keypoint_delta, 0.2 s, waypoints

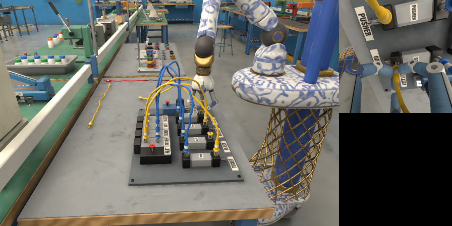R 130 438 911, 1 100 0, -80 1 61, 14, tips 0 -14 129, 14 6 131, -14 8 131. Base. Camera 1309, 0 45 89, 100 1 0

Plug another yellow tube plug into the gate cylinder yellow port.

R500492500510500493489501508t500493503i505504500m495503500 B500500500
